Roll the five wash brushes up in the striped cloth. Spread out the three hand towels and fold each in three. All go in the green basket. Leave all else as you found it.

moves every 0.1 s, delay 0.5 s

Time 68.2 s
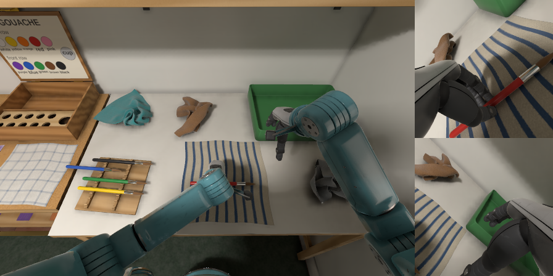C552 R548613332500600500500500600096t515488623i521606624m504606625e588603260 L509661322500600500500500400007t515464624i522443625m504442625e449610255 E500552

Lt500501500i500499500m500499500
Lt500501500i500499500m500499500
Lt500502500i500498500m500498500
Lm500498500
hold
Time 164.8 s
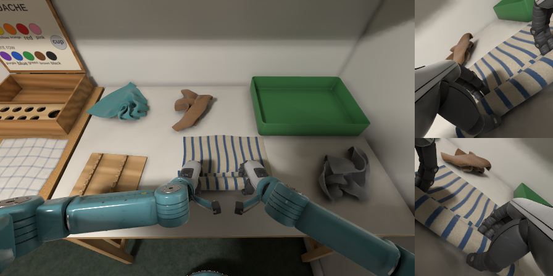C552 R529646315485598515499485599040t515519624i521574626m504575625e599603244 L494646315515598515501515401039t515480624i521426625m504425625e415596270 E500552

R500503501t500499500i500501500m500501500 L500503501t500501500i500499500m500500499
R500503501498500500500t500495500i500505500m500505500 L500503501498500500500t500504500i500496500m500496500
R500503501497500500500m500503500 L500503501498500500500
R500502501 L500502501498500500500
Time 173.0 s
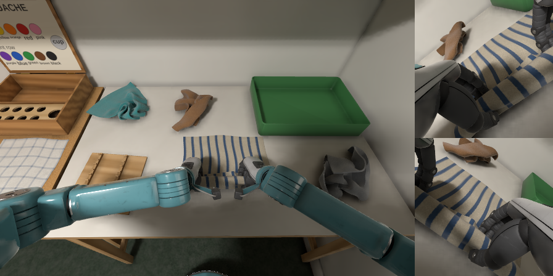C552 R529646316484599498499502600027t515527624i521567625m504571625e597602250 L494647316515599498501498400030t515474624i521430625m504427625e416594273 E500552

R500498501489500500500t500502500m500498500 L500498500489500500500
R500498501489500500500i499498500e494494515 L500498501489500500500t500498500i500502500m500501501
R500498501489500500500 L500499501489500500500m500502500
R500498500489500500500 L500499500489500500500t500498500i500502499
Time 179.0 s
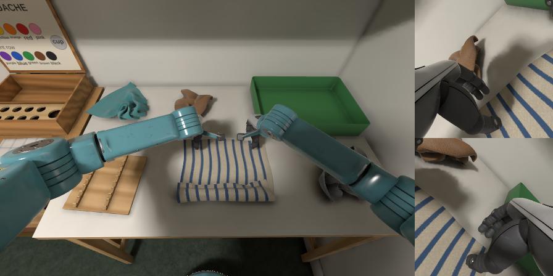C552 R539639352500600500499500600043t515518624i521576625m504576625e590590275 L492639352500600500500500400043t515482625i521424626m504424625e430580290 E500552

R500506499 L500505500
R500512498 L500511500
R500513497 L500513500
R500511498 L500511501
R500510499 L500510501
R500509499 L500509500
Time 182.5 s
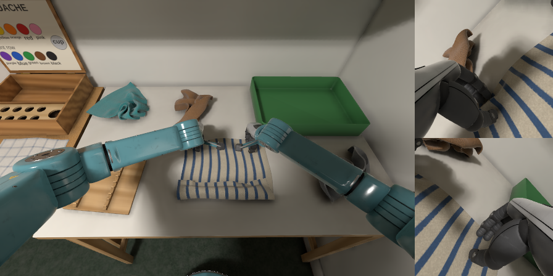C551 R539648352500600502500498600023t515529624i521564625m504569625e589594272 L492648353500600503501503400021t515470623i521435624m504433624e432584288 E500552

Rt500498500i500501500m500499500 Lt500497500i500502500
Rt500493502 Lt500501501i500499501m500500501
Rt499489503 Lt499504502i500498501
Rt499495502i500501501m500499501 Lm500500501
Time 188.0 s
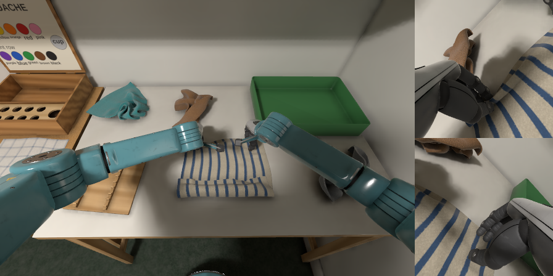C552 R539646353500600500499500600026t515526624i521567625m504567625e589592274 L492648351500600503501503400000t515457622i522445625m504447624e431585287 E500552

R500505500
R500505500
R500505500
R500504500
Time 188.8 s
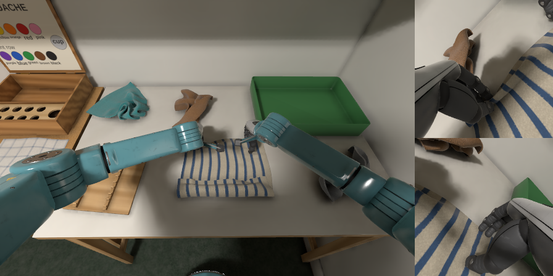C552 R539648354500600500499500600047t515516624i521578625m504578625e588592275 L492648351500600503501503400000t515457622i522445625m504447624e431585287 E500552

R500504499t501508499i500496500m500499500
R500504498t501515498i499492499m500496499
Rt502522496i499487498m500493499
R501503498t502523494i499485496m500491498
R501503498i500488498m500492499
R500502498t500505499i500494499
Rt499496502i500500501m500498501
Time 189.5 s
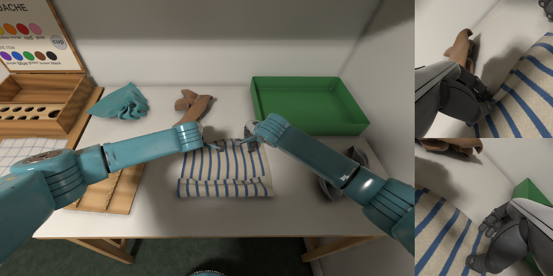C551 R539648354500600500499500600042t515519624i521576625m504577625e587592275 L492648351500600503501503400000t515457622i522445625m504447624e431585287 E500552

Rt499493504i500503502
Rt499493503m500500502
R501502499t499493502i501504501m500501501
Rt499491502i501507502m500502502
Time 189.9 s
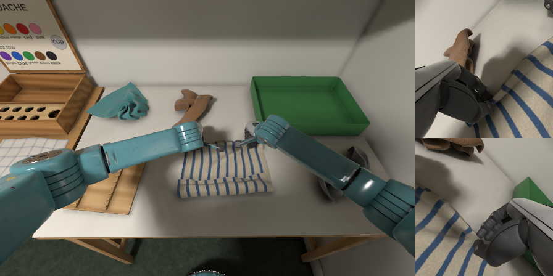C552 R539649353500600500499500600006t517543619i520560622m504567623e588592274 L492648351500600503501503400000t515457622i522445625m504447624e431585287 E500552

Rt499489502i500508502m500504501
Ri500507501
Rt500492501i500507501m500504501
Rt500494501i500506501m500503501
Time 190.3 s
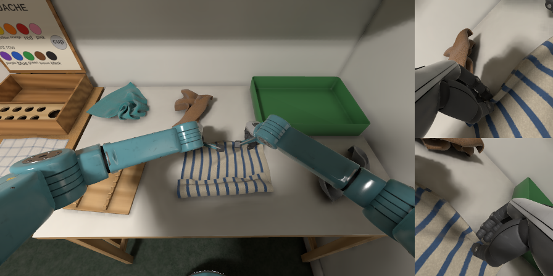C551 R539648353500600500499500600012t516537622i520561623m504566624e588592274 L492648351500600503501503400000t515457622i522445625m504447624e431585287 E500552

Rt500494501i500505501
Rt500499501i500501501m500500501
R500504499t500505499i500498500m500499500
Rt501512497i500494498m500497499
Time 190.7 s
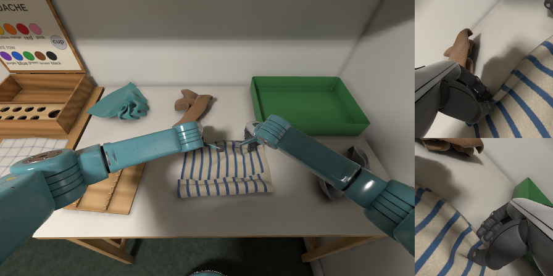C551 R539648353500600500499500600026t515527624i521567625m504569625e588593274 L492648351500600503501503400000t515457622i522445625m504447624e431585287 E500552

R501504498t502520495i500489497m500494498
Rt502522493i500486496m500493498
R500502498t502517494i500489497m500494498
Rt501511496i500492498m500495499
R500501499t501509497i499493498m500496500
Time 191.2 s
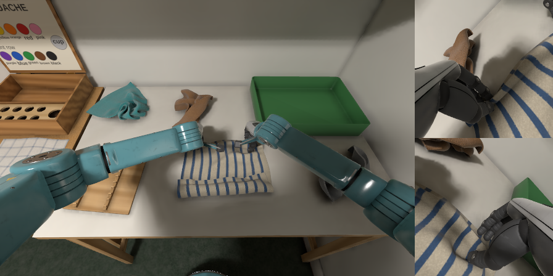C551 R539648353500600500500500600031t515524625i521570626m504570625e588592274 L492648351500600503501503400000t515457622i522445625m504447624e431585287 E500552

Ri499492498m500496500
R500501499t501510496i499491497
R501502499t501510496i500490497m500496499
R501502499m500497500
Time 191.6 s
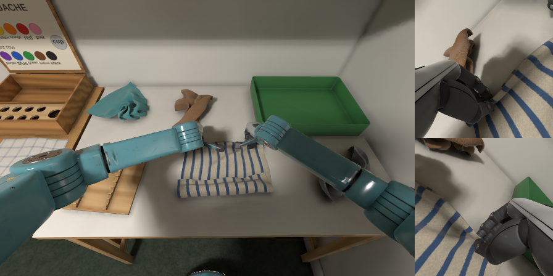C552 R539649352500600500500500600001t517544619i521558622m504562623e588593274 L492648351500600503501503400000t515457622i522445625m504447624e431585287 E500552

R501502499t501511496i500489497
R500502498t501513495i499488496m500497499
Ri499487496m501496499
Rt502514494i499487495
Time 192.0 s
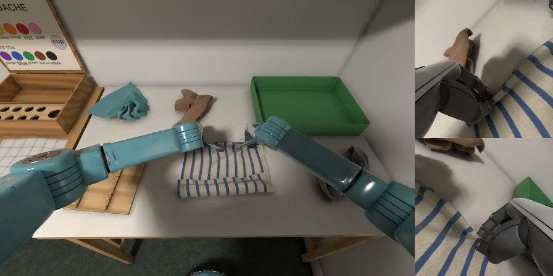C552 R539648352500600500499500600000t517545620i520558623m504558623e588593273 L492648351500600503501503400000t515457622i522445625m504447624e431585287 E500552

R501503499i500486495m500496499
R501503498t502515493m500495498
Ri499486494
Ri498486494
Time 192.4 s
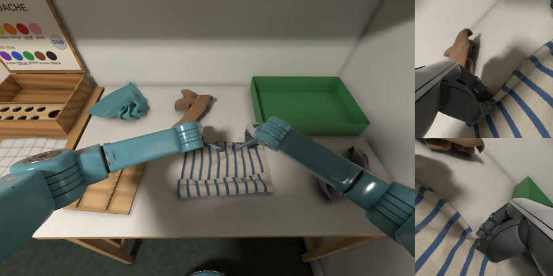C552 R539648351500600500500500600000t516546621i521557624m504556623e589593273 L492648351500600503501503400000t515457622i522445625m504447624e431585287 E500552

Ri499486494
hold
hold
hold
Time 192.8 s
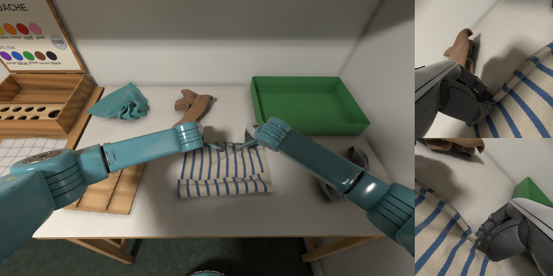C552 R539648351500600500500500600000t516546621i522557624m504555623e589593273 L492648351500600503501503400000t515457622i522445625m504447624e431585287 E500552

hold
R501500500 L500501502498500501500
R502497502 L500498504
R502496505 L500497506498500500500
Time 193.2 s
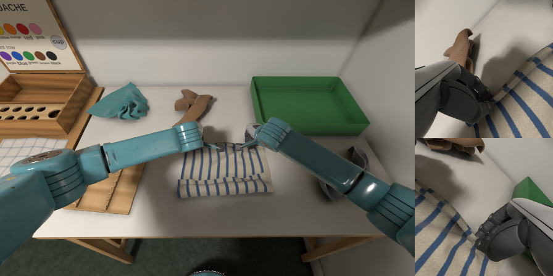C552 R539648351500600500500500600000t516546621i522556624m504555623e589593273 L492648351500600503501503400000t515457622i522445625m504447624e431585287 E500552

R502495506 L500496508
R500497506 L500497510499500500500
R500498508 L500498512
R500499511 L500499514
R500499513 L500500516e510492505
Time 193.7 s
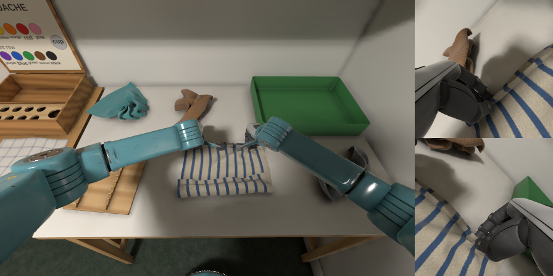C552 R539648351500600500499500600000t516546621i522556624m504555623e589593273 L492648352499600502501502400000t515457622i522444625m504447624e432584287 E500552

R500500514 L499500517
R500500514 L500499517
R500500513 L500500515
R500500512 L500500513
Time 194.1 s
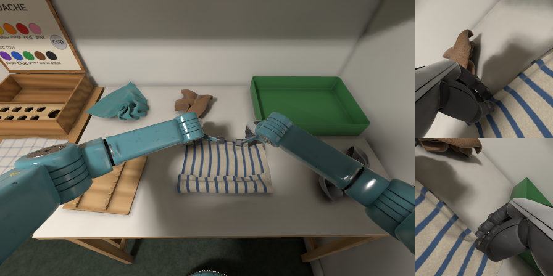C552 R540646353500600499499501600000t516546621i522556624m504555623e588592274 L492646356499600500501500400000t516457622i522444625m504447624e434582289 E500552

R501499509 L499499510
R500499505 L499499507
R500497501501500500500 L500497502
R500494499 L500493498501500500500
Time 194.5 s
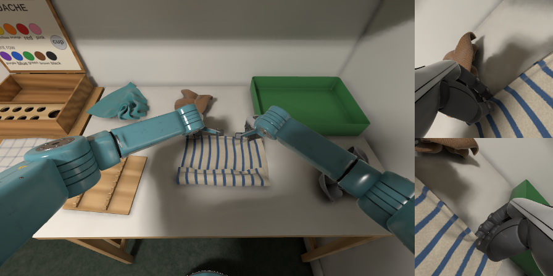C552 R540646359500600499499501600000t516546621i522556624m504555623e585590278 L492647363499600500501500400000t516457622i522444625m504448623e439580291 E500552

R500490496501500500500 L500488496
R500487494502500500500 L500485494501500500500
R501485492 L500482492501500500500
R501483492501500500500 L500480491501500500500
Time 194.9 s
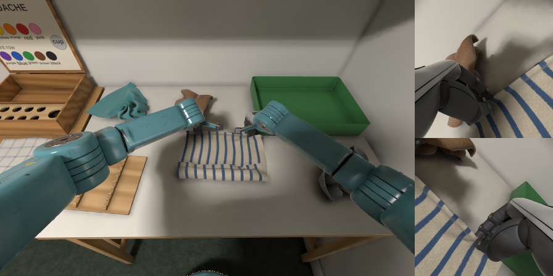C552 R540646363500600499499501600000t516546621i522556624m504555623e583589280 L492646367500600500501500400000t516457622i522444625m504448623e443578292 E500552

R500483492501500500500e511495499 L500480491501500500500m501505498
R500484492 L500481490501500500500
R500484491501500500500 L500482489501500500500e488494502
R500485490501500500500 L500483489501500500500i497517493
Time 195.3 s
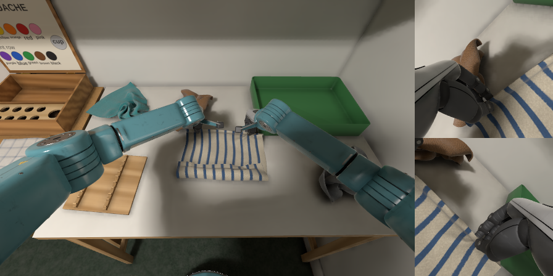C552 R539642362500600502499498600000t516546621i522556624m504555623e585589279 L492642366500600501501501400000t516457622i522444625m504448623e439578292 E500552

R500485488 L500483488501500500500
R501485488501500500500 L500483486
R500486487 L500484485501500500500
R500487486501500500500 L500485485i501518492
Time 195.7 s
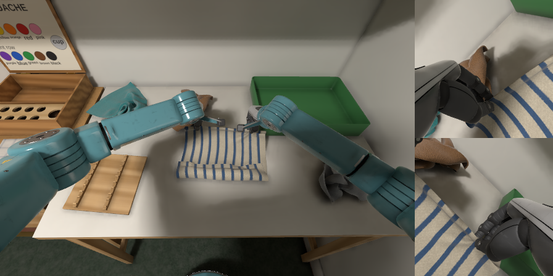C552 R540635358500600503499497600000t516546621i522556624m504555623e589588278 L492633362500600503501503400000t516457622i522444625m505448624e433577292 E500552

R500487486 L500486485501500500500
R500489486501500500500 L500487484
R500492485 L500490483501500500500
R500493484 L500492482e494498500
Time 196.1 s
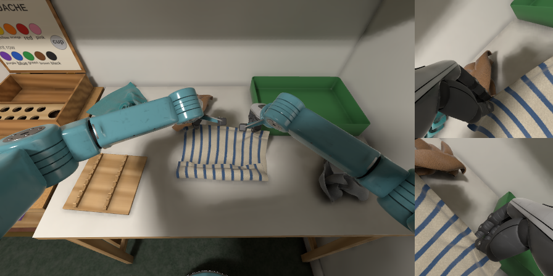C552 R540628354500600505499495600000t516546621i522556624m504555623e593587276 L492626356500600505501505400000t515457622i518444626m505448624e428575292 E500552

R501493483501500499500 L500493481501500501500
R500493483 L500492481
R500494482501500500500 L500493479
R501495482 L500494479501500500500
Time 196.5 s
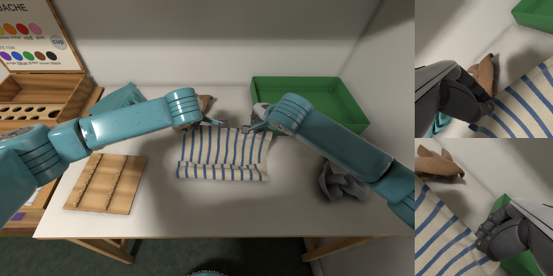C552 R540623349500600507499493600000t516546621i522556624m504555623e597587274 L492620351500600507501507400000t515457622i517444626m505448624e425574292 E500552

R500497481501500500500 L500496479
R500498481 L500498479
R500498488 L500499487500500500500
R500500496500500500500
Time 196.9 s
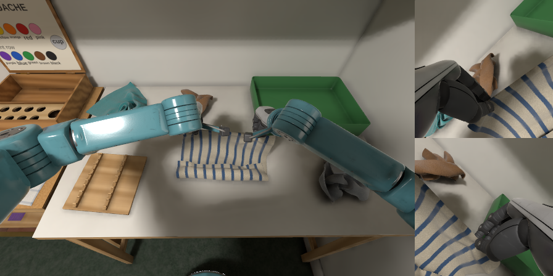C552 R540619341500600509499491600000t516546621i522556624m504555623e600587271 L492616342499600509501509400000t516457622i517444625m505448624e422574291 E500552

L500500500
hold
hold
hold
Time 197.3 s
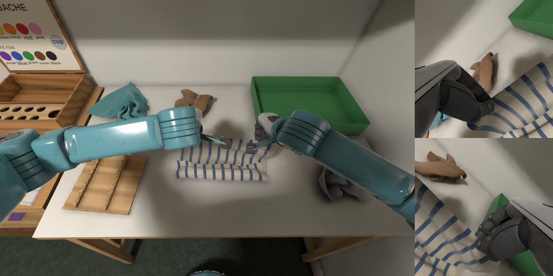C552 R540618333500599510499490599000t516546621i522556624m504555623e602588267 L492614333500599510501510401000t516457622i517444625m505448624e420576290 E500552

hold
hold
hold
R500499492e504498498 L500500493
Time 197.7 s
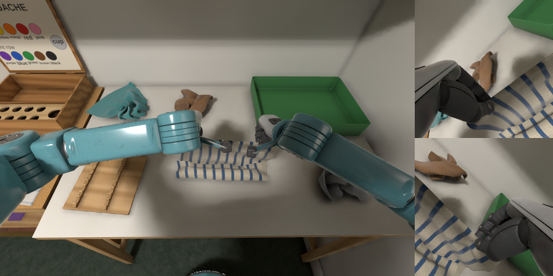C552 R540618332500599510499490599000t516546621i522556624m504555623e603588267 L492614331500599510501510401000t516457622i517444625m505448624e420576290 E500552

R500499484501500500500e506499494 L499500485501500500500
R500499481e506501492 L499501482
R500500481501500500500e505502492 L499502483501500500500
R499501482 L499502484
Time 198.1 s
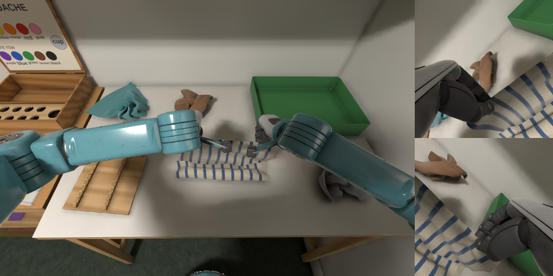C552 R540618332500599510499490599000t516546621i522556624m504555623e603588267 L492614331500599510501510401000t516457622i517444625m505448624e420576290 E500552

R499500483501500500500 L499502484501500500500e499502499
R500500484 L499502484e499501499
R500500484 L499502485
R500500485501500500500 L499503486
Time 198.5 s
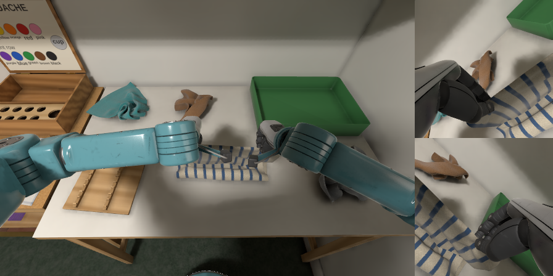C552 R540617326500599512499488599000t516546621i522556624m504555623e605588265 L492614326500599511501511401000t516457622i517444625m505448624e419577289 E500552

R500500486 L499503487501500500500
R499501487 L499504487
R499503487 L499506487
R500506487 L500508488
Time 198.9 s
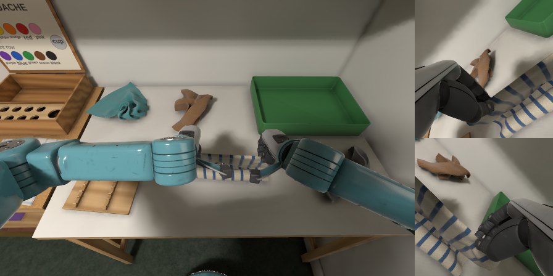C552 R539617318500599513499487599000t516546621i522556624m504555623e606589262 L492615319500599513500513401000t516457622i517444625m505448624e419578288 E500552

R500508488 L500509488
R500510489 L500510488
R499511490 L499512489
R499512490 L499513489
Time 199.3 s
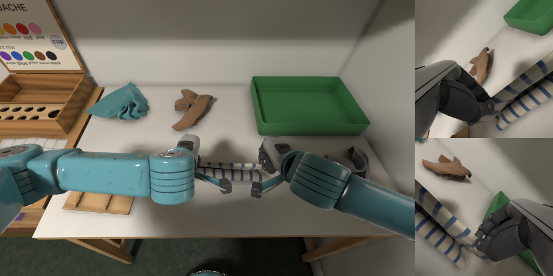C552 R539617312499599514499486599000t516546621i522556624m504555623e607590259 L491616313500599514500514401000t516457622i517444625m505448624e418580286 E500552

R500513490 L500513490
R500513490 L500514490e501504496
R500513490 L500514491
R500513491 L499514491
